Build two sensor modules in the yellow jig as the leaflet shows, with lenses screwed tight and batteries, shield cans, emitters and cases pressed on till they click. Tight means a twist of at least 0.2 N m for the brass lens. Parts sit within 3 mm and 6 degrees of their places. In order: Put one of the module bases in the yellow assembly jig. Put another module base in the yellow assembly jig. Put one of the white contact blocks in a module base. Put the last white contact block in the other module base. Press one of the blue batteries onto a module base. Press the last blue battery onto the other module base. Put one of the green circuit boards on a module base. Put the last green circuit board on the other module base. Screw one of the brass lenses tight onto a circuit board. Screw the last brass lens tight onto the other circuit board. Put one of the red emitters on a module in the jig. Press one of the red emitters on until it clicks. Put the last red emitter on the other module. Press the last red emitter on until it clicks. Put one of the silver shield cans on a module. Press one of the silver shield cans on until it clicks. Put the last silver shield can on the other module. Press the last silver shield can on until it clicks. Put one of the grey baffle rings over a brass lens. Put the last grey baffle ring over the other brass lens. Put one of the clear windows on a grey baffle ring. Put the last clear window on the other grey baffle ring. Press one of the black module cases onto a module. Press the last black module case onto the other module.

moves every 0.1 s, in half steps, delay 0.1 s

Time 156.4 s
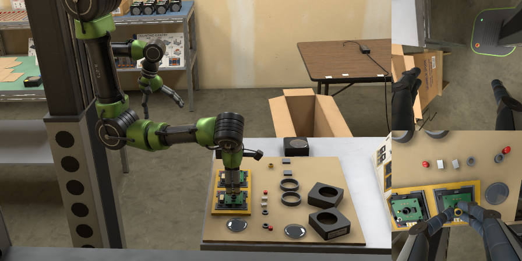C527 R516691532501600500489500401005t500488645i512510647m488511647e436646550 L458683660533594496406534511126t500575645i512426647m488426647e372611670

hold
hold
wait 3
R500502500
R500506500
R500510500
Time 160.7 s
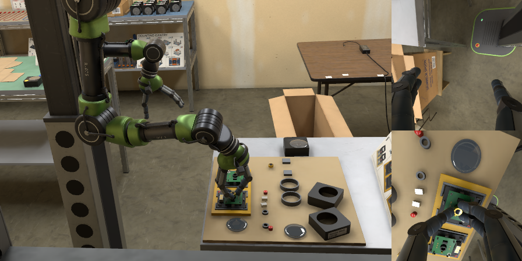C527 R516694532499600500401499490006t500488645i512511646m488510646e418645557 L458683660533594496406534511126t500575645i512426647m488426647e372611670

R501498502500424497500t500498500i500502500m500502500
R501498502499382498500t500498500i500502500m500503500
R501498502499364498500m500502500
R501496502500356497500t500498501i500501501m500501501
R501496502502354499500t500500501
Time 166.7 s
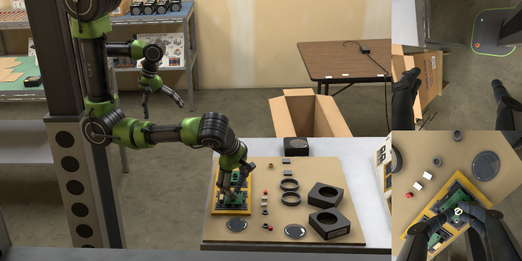C527 R516694532499600500419499441006t500488644i512511645m488511646e424646555 L458683660533594496406534511126t500575645i512426647m488426647e372611670

R502498499499598496500t500503499i500498499m500498499
R501498502499514496500t500500501i500501500m500501500
R500500503499434496500t500498500i500502500m500502500
R500500503499384498500
R501500502499364498500
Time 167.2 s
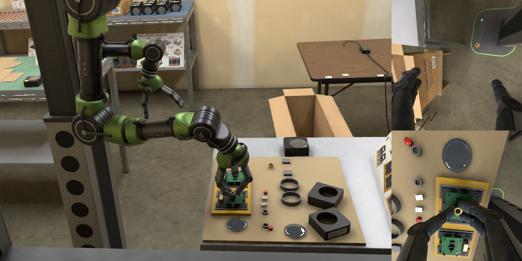C527 R516693532500600500401500483008t500487645i512512646m488512646e418645557 L458683660534594496406534511126t500575645i512426647m488426647e372611670

R501498502502358499500
R501496502502356499500t500498501i500501501m500501501
R500496500502354499500t500501500i500499500m500499500
R500496500502378499500t500505499i500496499m500496499
R500498500503420500500t500507497i500495498m500494498
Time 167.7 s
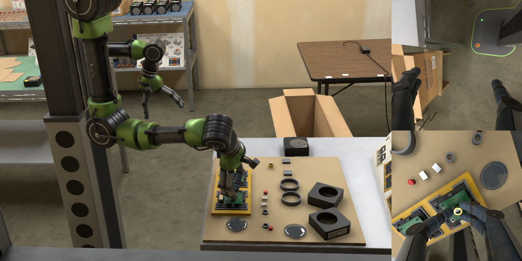C527 R516694532500600499455499411011t500485645i512513646m488513646e430646553 L458683660533594496406534511126t500575645i512426647m488426647e372611670

R500498500501482502500t500498501i500501501m500501501
R501500502501550502500t500499500i500500501m500499500
R500500500501600502500t500503499i500498499m500497499
R500500500500630500500t500506498i500495498m500495498
R500498500500640500500t500506498
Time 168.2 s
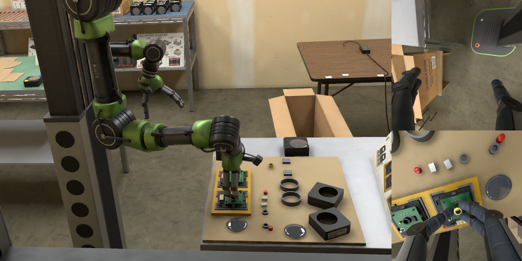C527 R516693532500600500464500407008t500486644i512512646m488512646e432646552 L459683660533594496406534511126t500575645i512426647m488426647e372611670

R502498499502644499500m500495498
R502498499500644497500t500505498i500496499
R502498499500646497500
R502498499499598496500t500503499i500498499m500498499
R501498502499514496500t500501500i500501500m500501500
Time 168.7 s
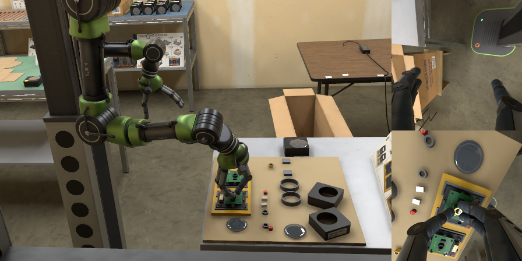C527 R516694532498600500403498476005t500488644i512510646m488510645e419645557 L458683660533594496406534511126t500575645i512426647m488426647e372611670

R501500502497434497500t500498500i500502500m500502500
R501500502499386498500
R501500502499364498500
R501498502502358499500
R501498502502354499500t500498501i500501501m500502501
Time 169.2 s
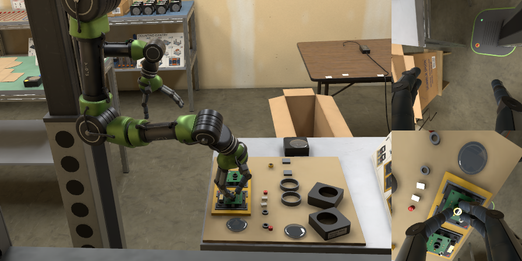C527 R516694532499600499418499442010t500486644i512512646m488512646e424646555 L458683660534594496406534511126t500575645i512426647m488426647e372611670

R501496502502354499500t500501500i500499500m500499500
R498496501502378499500t500504499i500496499m500496499
R498496501503420500500t500507498i500494498m500494498
R500498500501484502500
R500498500501550502500t500505498
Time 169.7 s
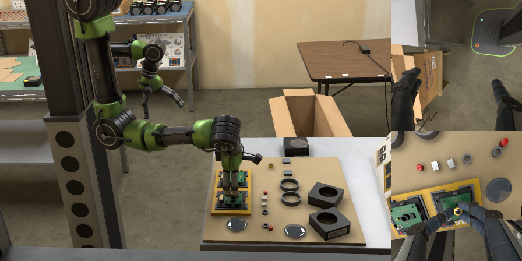C527 R516693532501600499483500402007t500487644i512511646m488511646e434646551 L458683660533594496406534511126t500575645i512426647m488426647e372611670

R500500500501600502500i500496499m500495499
R500500500501628502500
R500500500502640499500t500504499i500497499
R500498500502644499500m500495498
R500498500500646497500t500505498i500497499
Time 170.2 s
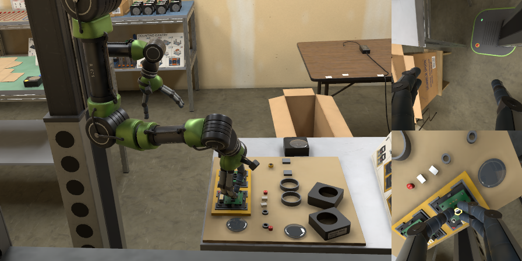C527 R516694532499600500433499426005t500488644i512510646m488511646e427646554 L458683660533594496406534511126t500575645i512426647m488426647e372611670

R502498499500646497500t500506498i500496499m500495498
R502498499499598496500t500503499i500498499m500498499
R503498500499514496500t500499500i500501500m500501500
R501500502497436497500t500498500i500502500m500502500
R501500502499386498500t500498500i500502500
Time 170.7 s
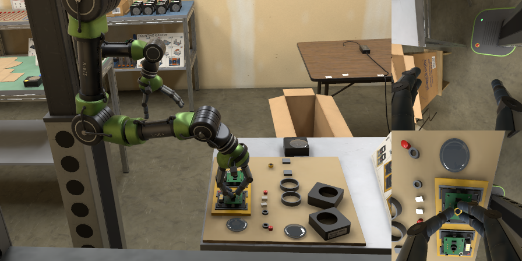C527 R516693532500600501400500494006t500487644i512510646m488511646e417645557 L458683660533594496406534511126t500575645i512426647m488426647e372611670

R501500502499364498500
R501498502502356499500
R501498502502354499500t500499501i500501501
R501496502502354499500t500502500i500498500m500498500
R498496501502378499500t500505498i500496499m500496499
